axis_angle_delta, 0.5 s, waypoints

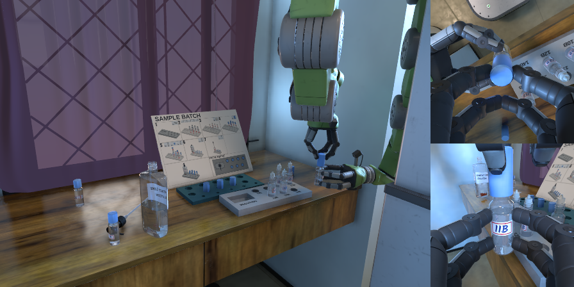R 296 -125 851, 35 94 0, 94 -35 0, 18, tips 18 -17 145, 18 17 146, -18 17 145, -18 -16 146. L 315 -125 926, 0 0 -100, 48 88 0, 16, tips 18 15 145, 18 -17 146, -18 -5 141, -18 5 141. Base. Camera -347 646 1206, 85 -47 -25, -48 -88 1

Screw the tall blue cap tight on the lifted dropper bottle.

right position: 0.0 0.0 0.0; rotation: -0.65 0.64 0.41 0.1; gripper: 0.3; thumb: 0.0 3.1 -1.8; index: 0.0 -4.5 -3.1; middle: 0.0 -4.4 -3.0; ring: 0.0 4.5 -3.1
left position: -1.7 -0.9 0.0; rotation: 0.00 0.00 -1.00 63.4; gripper: 0.1; thumb: 0.0 -3.3 -2.0; index: 0.0 4.8 -3.4; middle: 0.0 3.3 -2.5; ring: 0.0 -3.3 -2.4
base: 0.0 0.0 0.0
